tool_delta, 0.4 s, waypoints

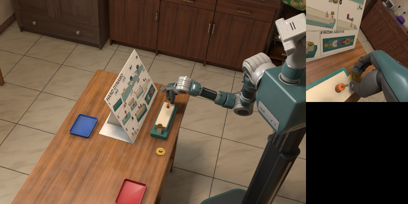R 175 1391 1436, -1 100 0, -27 0 96, 17, tips 15 30 124, 24 63 125, 6 63 125, -10 41 58, -21 41 52. Base. Camera 1481, 4 70 71, 100 -6 0

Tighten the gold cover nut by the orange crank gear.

R501499500500499509485t502508498i499494499m500495498r499501498l500500500 B500500500
